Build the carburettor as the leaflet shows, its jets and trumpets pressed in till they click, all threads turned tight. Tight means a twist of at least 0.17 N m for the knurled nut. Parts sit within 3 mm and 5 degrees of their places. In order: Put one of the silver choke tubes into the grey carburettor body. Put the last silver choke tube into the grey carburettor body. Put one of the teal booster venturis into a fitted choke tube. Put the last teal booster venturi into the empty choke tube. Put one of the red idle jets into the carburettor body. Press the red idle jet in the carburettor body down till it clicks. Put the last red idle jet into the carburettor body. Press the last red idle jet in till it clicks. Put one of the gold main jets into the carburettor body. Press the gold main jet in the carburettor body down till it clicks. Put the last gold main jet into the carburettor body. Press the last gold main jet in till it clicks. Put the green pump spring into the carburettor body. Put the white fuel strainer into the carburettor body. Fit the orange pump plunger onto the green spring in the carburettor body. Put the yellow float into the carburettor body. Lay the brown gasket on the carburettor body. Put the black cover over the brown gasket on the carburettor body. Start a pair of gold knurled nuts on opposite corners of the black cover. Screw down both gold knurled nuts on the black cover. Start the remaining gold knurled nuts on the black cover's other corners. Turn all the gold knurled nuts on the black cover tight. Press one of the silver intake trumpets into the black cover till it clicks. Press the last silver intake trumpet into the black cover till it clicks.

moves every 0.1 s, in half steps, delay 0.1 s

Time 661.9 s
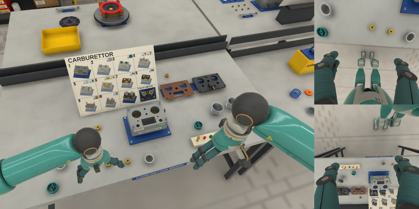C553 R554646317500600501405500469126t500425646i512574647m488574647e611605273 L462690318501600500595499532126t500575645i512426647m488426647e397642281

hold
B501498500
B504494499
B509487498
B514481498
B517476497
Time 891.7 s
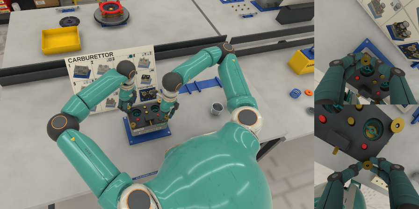C553 R522701386500600500568500574013t500484644i512515646m488514646e579645432 L479699398499600501559500580013t500515645i512485647m488486647e436648337

R499500503500610500500 L502500499497610499500
R499500503500610500500 L502500499498610501500
R500500504501610502500e506484498 L502500499500610500500
R502500504501610502500 L501500497500610500500
R502500504500610500500 L499500498500610500500
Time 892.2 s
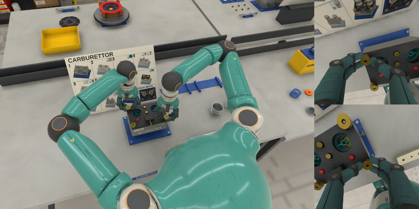C553 R521701386500600500598500479013t500484645i512515646m488514646e580642432 L480699397499600501599501488013t500515645i512485647m488486647e436650337

R502502504500610500500e506484498 L500500500497610499500
R503500503501608502500 L500500500497610499500
R503500503501608502500 L500500500498612501500
R503502501500610500500 L500500500498612501500
R504500500500610500500e503486497 L498500501497610499500
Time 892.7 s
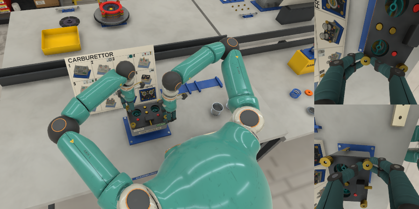C553 R521701387500600500531500405013t500484645i512515646m488514646e581638431 L479699397499600500539501408013t500515645i512485647m488486647e435651337

R504500500500608500500 L498500501499610498500
R504500500500602500500 L498498501500602500500
R503500501500564500500 L501500502500564500500
hold
R502500499
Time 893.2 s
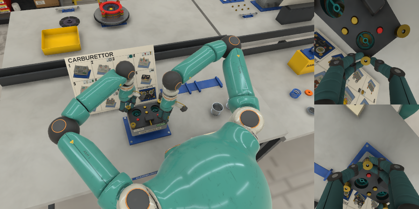C553 R522701387500600499445500416013t500484645i512515646m488514646e582635430 L479699397500600500452500412013t500515645i512486646m488486647e435653337

R502500499500500500500
hold
Rt500511496i500491497m500493498 Lt500488495i500509496m500510496
R502500499500498500500t500504499i500497499m500497499 L500500500500498500500t500496499i500503499m500503499
R502500499500494500500t500499500i500501500m500501500 L500500500500494500500t500501500i500499500m500499500e499492498
R500500500500478500500t500498500i500502500m500502500 L502500499500478500500t500502500i500498500m500498500
R500500500500458500500t500497500i500503500m500503500e500498500 L502500499500458500500t500503500i500497500m500497500
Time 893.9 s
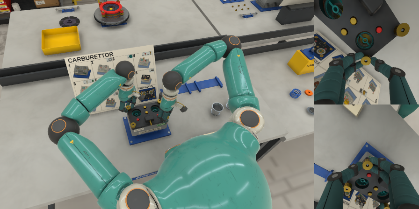C553 R522700387500600499446500416015t500483645i512516647m488515646e582635430 L479699397500600500452500412015t500517646i512485647m488485647e435652336

R500500500500428500500t500496500i500504500m500504500 L502498499500426500500t500503500i500496500m500496500
R500498500500400500500 L502496499500398500500t500505500i500494500m500493500
R498496501500388500500t500499500i500503500m500503500 L503498501500388500500m500494499
R496496500500386500500t500499500e500508504 L501498502500386500500t500502500i500497500m500497500
R497500499500386500500t500499500i500502500m500502500 L501498502500386500500i500499500
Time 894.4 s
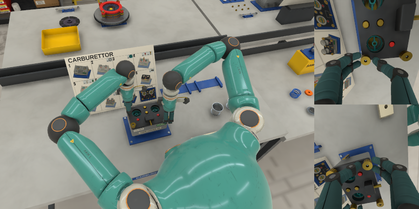C553 R522700387500600500528500404024t500479645i512521647m488520646e581638431 L480699397500600500535500407028t500523646i512478647m488478647e435651337

R499500498500386500500 L501500502501384502500m500501500
R499500498498386501500t500499500 L503502501501384502500
R499500498500386500500e496510502 L501500502502386499500
R499500498500386500500 L501498502502386499500
R499500498500386500500 L500500500500384500500
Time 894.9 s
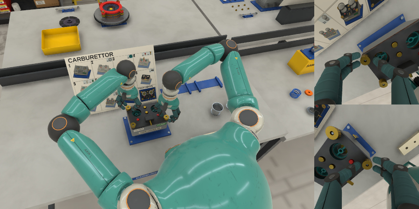C553 R522700386500600499595500469027t500478645i512522647m488522646e580641432 L480699397500600500597500478028t500523646i512478647m488478647e436650337

R500500500500386500500 L501502502500384500500
R500500500500386500500e494512502 L499500503500386500500e502486499
R501500497499388498500 L498498501500386500500
R501500497500386500500 L498498501501386502500
R502500499500386500500e498512501 L498500501501386502500
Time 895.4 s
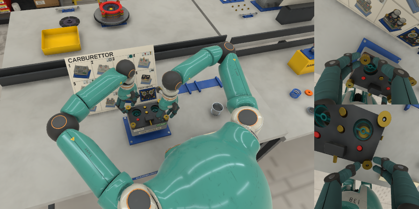C553 R522700386501600499572500569027t500477645i512522647m488522646e579645432 L480698398500600500564499577028t500523646i512478647m488478647e436647336

R503500501500386500500 L498500501500384500500
R502500499500386500500 L498500501500384500500
R502500499500386500500e496512500 L497502499500386500500
R503500501500386500500 L497498499501386502500
R503500501500386500500 L499498498501386502500
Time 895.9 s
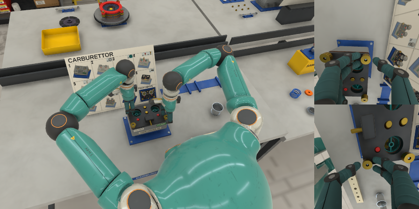C553 R522700386500600500472500596027t500477645i512522647m488522646e579649433 L479699398500600500462500592028t500523646i512478647m488478647e436645336

R501500502500386500500e497510499 L500500500502384499500
R501500502500386500500 L499502498502384499500
R499502503500386500500 L498500496500386500500
R501504502500386500500t500503500i500495500m500496500 L499502498500386500500t500495500i500504500m500504500e501484497
R501502502500388500500t500504500e497512499 L500504500500386500500t500494500i500505500m500505500
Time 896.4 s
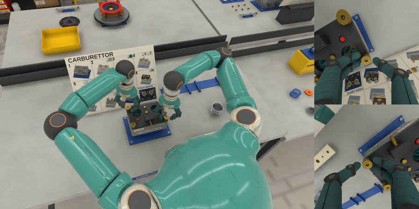C553 R522700386500600500402500520027t500477645i512522647m488522646e579653433 L479698397500600501400500508028t500523646i512478647m488478647e436643335

R501502502500396500500t500504500i500495500m500496500 L502502499500394500500t500494500i500505500m500505500
R498502501500434500500t500504500i500495500m500496500 L502500499500434500500t500494500i500505500m500505500
Rt500504500i500498500m500496500 L502502499500476500500t500499499i500505500m500505500
R500500500502496499500t500499500i500500499m500496500 Li500505500m500501500
Rt500499500m500495500 Li500505500
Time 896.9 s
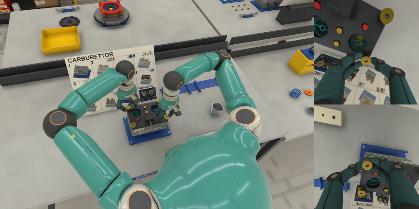C553 R522701386500600499413499450017t500482645i512517647m488516646e579656433 L479699397500600500421500439017t500518646i512484647m488484647e436640335

Rt500504499i500495499m500498499 Lt500494498i500502499m500504499
Rt500510497i500491498m500494498 Lt500487496i500505497m500508497
R500500500500508500500t500509497i500492498 L499500498500508500500t500487496i500506497m500509497
R502500499500546500500t500509497i500492498m500493498 L500500500500548500500t500487495i500508497m500509497
R501502497498588501500t500510496i500491497m500492497 L501500502500588500500
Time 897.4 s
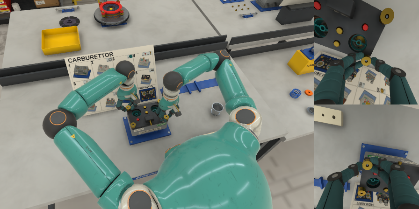C553 R522701386500600500412500452015t500483645i512516647m488515647e578656433 L479699397500600500419500441015t500517646i512486646m488485647e436640335

R501502497498606501500t500511496i500490497e504484498 L501500502500606500500m500510496
R499500498500608500500 L501500502499610498500
R499500498500610500500t500513495i500489496m500491496 L503500501498610501500t500486494i500509496m500511496
R499502498498610501500 L503500501500610500500t500484494i500511496m500512496
R499502498499610503500t500514494m500491496e504484498 L503500501499612498500t500483493m500513495
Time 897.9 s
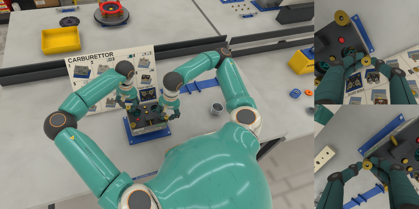C553 R522701386500600500410500543014t500483645i512515647m488514646e579653433 L479699397500600500405500531014t500517645i512486646m488485646e436643336

R499500498500608500500t500515493i500488495m500490496 L503500501500610500500i500511496
R497500499500608500500 L503500501500610500500
R497500499500610500500t500515494 L503500501498610501500
R497500499501610502500 L503500501498610501500
R498500501501610502500e501482497 L503500501499610498500
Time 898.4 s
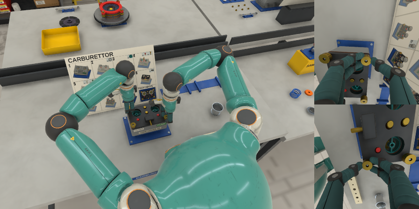C553 R522701386500600500502500600013t500484645i512515646m488514646e579649433 L479699398499600500490500600013t500516645i512486646m488485646e436647336

R496500502500610500500 L502500499499610498500
R496500502500608500500 L502500499500610500500
R499500503501608502500 L502500499500612500500
R499500503501610502500e506486500 L502500499500612500500
R499500503500610500500 L502500499498610501500
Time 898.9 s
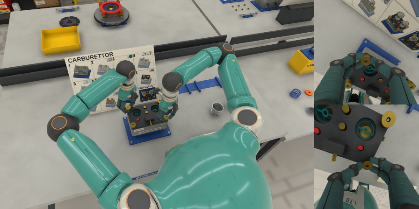C553 R522701386500600500581500558013t500484645i512515646m488514646e579646432 L479699398500600500575500566013t500516645i512486646m488485646e435649337

R499500503500610500500 L502500499497610499500
R502500504500610500500e506482498 L500500500499610498500
R502500504501608502500 L500500500500610500500
R501500502501608502500 L500500500500610500500
R502500504500610500500 L500500500498610501500
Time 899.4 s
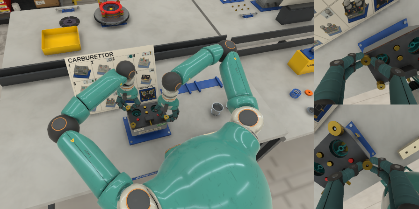C553 R521701386500600500591500459013t500484645i512515646m488514646e580642432 L479699397500600500595500468013t500516645i512486646m488485646e436650337

R503500503500610500500 L500498500497610499500
R503500501500610500500e506484498 L500500500497610499500
R503500501500610500500 L500500500499610498500
R503500501500610500500 L500498500500610500500
R504500500500608500500 L501500502500610500500e499496498
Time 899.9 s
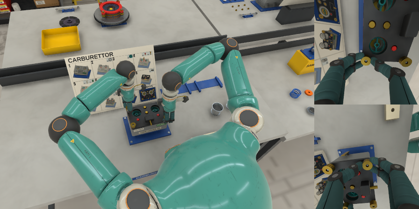C553 R522701387500600500510500401013t500484645i512515646m488514646e581638431 L479699397500600500519500402013t500516645i512486646m488485646e435652337

R504500498501600502500i500487495m500490497 L501500502499604498500
R502500499501564502500 L501498502499564498500
R502500499 L501498502500522500500
hold
hold
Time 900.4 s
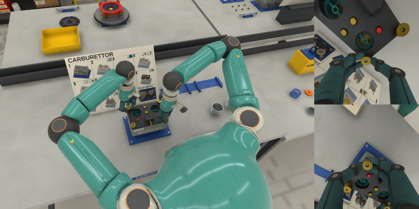C553 R522701387500600500444500417013t500484645i512515646m488514646e582636431 L479699397500600500451500413013t500516645i512487646m488485646e435652337

Rt500511495i500490496m500493497 L501500502500496500500t500488495i500509496m500510496
R500500500499494498500t500504499i500497499m500497499 L500500500500492500500t500496499i500503499m500503499
R500500500499478498500t500499500i500501500m500501500 L500500500500478500500t500501500i500499500m500499500
R500500500500458500500t500498500i500502500m500502500e503498501 L500498500500458500500t500502500i500498500m500498500
R500498500500428500500t500497500i500503500m500503500 L502498499500428500500t500503500i500496500m500497500
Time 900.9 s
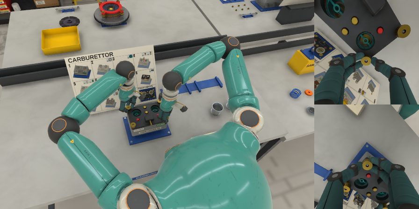C553 R522701387500600499455500411016t500482645i512517647m488515646e581637431 L479699397500600500461500408016t500518646i512486646m488484647e435652337

R500496500500400500500t500496500i500504500m500504500 L502498499500402500500t500504500i500496500m500496500
R498498501500388500500t500496500i500504500m500506500 L502498499501392502500t500504500i500494500m500495500
R498498501502386499500m500505500e494510502 L501498502501388502500
R497498499500388500500m500503500 L501498502502388499500
R497500499500388500500t500499500i500501500 L500498500502388499500
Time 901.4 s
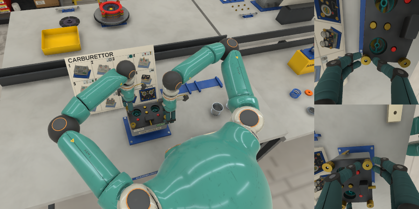C553 R522700387500600500538500407026t500478645i512521647m488521646e581639431 L479699397499600500543500410026t500523646i512480646m488479647e436651337

R497500499500386500500e496510502 L500498500501388502500
R499500498500386500500 L503502501501388502500
R499498498500388500500 L503500501500390500500e503488501
R500500500502386499500 L501500502500388500500
R500500500502386499500 L499500503500388500500
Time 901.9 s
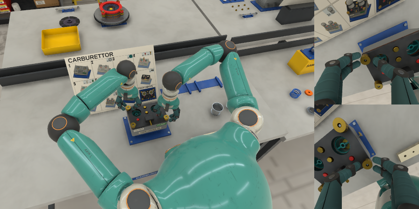C553 R521700386500600500599500489028t500477645i512522647m488522647e580643432 L480699397500600500600500494028t500523646i512478646m488478647e436649337

R501500497500386500500e498512501 L499500503500388500500
R501500497500386500500 L499500503501388502500
R502500499500386500500 L498500501501388502500
R502500499499386498500e498510501 L498500501501388502500
R502500499501388497500 L498500501503390501500
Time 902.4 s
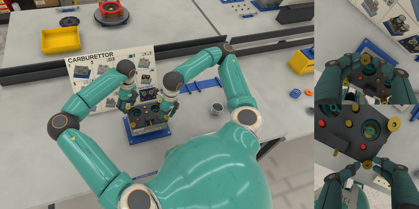C553 R522700386499600500556501583028t500477645i512522647m488522647e579647433 L479699398500600500553500585028t500523646i512478646m488478647e436647337

R502500499500388500500 L500500500502390499500
R502500499500386500500 L499500498500388500500
R503500501500386500500e500510500 L497500499500388500500
R501500502500386500500 L497500499500388500500
R501500502500386500500 L497500499500388500500e501484497
